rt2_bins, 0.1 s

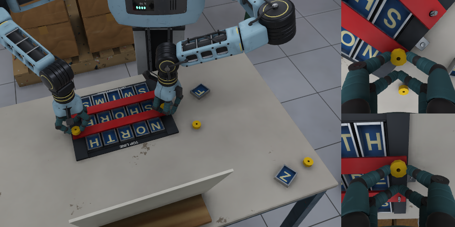R 419 -264 43, 0 0 -100, 29 -96 0, 20, tips 19 -17 130, 19 19 130, -19 5 125, -19 -5 125. L 356 34 43, 0 1 -100, -82 57 1, 20, tips 19 18 130, 19 -17 130, -19 -5 126, -19 5 126. Base. Camera 1066 31 900, -63 1 -78, 2 100 0

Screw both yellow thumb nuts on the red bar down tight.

0 129 131 128 129 128 82 244 128 128 128 128 128 128 128 128 128 128 128 128 129 125 128 128 128 83 244 128 128 128 128 128 128 128 128 128 128 128 128 128 128 128
